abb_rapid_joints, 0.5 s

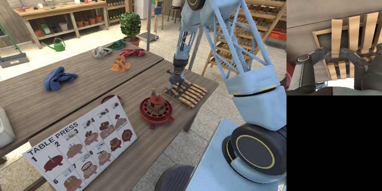R joints 24 46 -18 111 24 25 46, 533 -397 39, -2 -5 -100, -26 -96 5, 35, tips 0 -30 176, 30 124 157, 0 28 178, -30 125 157. Torso joints 553. Camera 219 372 744, 46 -55 -70, -76 -65 2
MoveAbsJ [24.2,46.5,-18.3,110.8,24.4,25.3,46.1], vmax, fine, tool0;
g_MoveTo 35.3;
Set_thumb [0.0,-30.5,175.8];
Set_index [30.3,124.3,156.8];
Set_middle [0.0,28.1,177.8];
Set_ring [-30.3,124.5,157.1];
Set_torso [553.3];

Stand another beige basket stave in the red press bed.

MoveAbsJ [24.8,47.4,-17.8,110.4,24.7,24.7,45.7], vmax, fine, tool0;
g_MoveTo 34.0;
Set_thumb [0.0,-29.1,175.8];
Set_index [30.3,124.4,156.7];
Set_middle [0.0,26.6,177.8];
Set_ring [-30.3,124.7,157.5];
